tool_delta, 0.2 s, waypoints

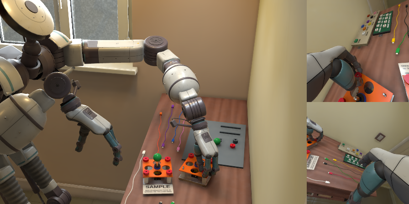R -170 741 1108, 0 100 0, 92 0 -40, 119, tips 21 -14 152, 30 130 154, 6 130 155. L 214 988 1354, 1 100 -1, -53 1 85, 14, tips 22 -41 153, 34 -75 154, 8 -75 154. Base. Camera 1059, 0 45 89, 100 -1 0

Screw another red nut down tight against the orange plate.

R500500500 L500500500500500514487t502474490i497514495m500514494 B500500500
